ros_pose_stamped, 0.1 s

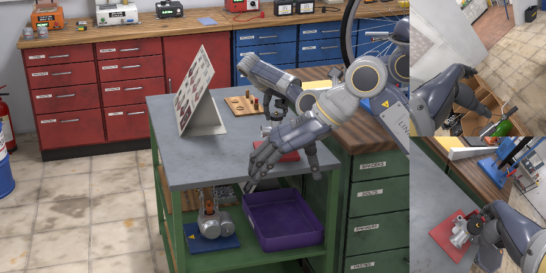R 316 -659 158, 0 0 -100, -97 -22 0, 32, tips 14 15 124, 15 78 126, 6 45 63, -10 42 56, -22 42 51. L 556 199 410, 5 -8 -100, -98 19 -6, 96, tips 15 12 123, 21 -106 124, 4 -106 125, -13 -107 122, -28 -104 102. Base. Camera 831 1042 900, -13 -90 -42, -99 17 -4
right_pose: {position: {x: 0.3163, y: -0.6594, z: 0.1575}, orientation: {x: -0.782, y: 0.623, z: 0.000, w: 0.000}}
right_gripper: {position: 0.0318}
right_thumb: {thumb_x: 0.0140, thumb_y: 0.0148, thumb_z: 0.1245}
right_index: {index_x: 0.0149, index_y: 0.0784, index_z: 0.1257}
right_middle: {middle_x: 0.0062, middle_y: 0.0449, middle_z: 0.0626}
right_ring: {ring_x: -0.0098, ring_y: 0.0421, ring_z: 0.0562}
right_little: {little_x: -0.0221, little_y: 0.0420, little_z: 0.0511}
left_pose: {position: {x: 0.5557, y: 0.1985, z: 0.4097}, orientation: {x: 0.634, y: -0.772, z: 0.047, w: 0.006}}
left_gripper: {position: 0.0960}
left_thumb: {thumb_x: 0.0151, thumb_y: 0.0120, thumb_z: 0.1231}
left_index: {index_x: 0.0211, index_y: -0.1057, index_z: 0.1242}
left_middle: {middle_x: 0.0040, middle_y: -0.1062, middle_z: 0.1253}
left_ring: {ring_x: -0.0125, ring_y: -0.1069, ring_z: 0.1215}
left_little: {little_x: -0.0281, little_y: -0.1044, little_z: 0.1022}
base: {forward: 0.0000, left: 0.0000, turn_left: 0.000}

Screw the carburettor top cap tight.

right_pose: {position: {x: 0.3164, y: -0.6592, z: 0.1576}, orientation: {x: -0.893, y: 0.451, z: 0.001, w: 0.000}}
right_gripper: {position: 0.0357}
right_thumb: {thumb_x: 0.0150, thumb_y: 0.0118, thumb_z: 0.1245}
right_index: {index_x: 0.0148, index_y: 0.0816, index_z: 0.1257}
right_middle: {middle_x: 0.0062, middle_y: 0.0439, middle_z: 0.0686}
right_ring: {ring_x: -0.0098, ring_y: 0.0411, ring_z: 0.0602}
right_little: {little_x: -0.0211, little_y: 0.0400, little_z: 0.0541}
left_pose: {position: {x: 0.5556, y: 0.1987, z: 0.4096}, orientation: {x: 0.634, y: -0.772, z: 0.047, w: 0.007}}
base: {forward: 0.0000, left: -0.0001, turn_left: 0.000}
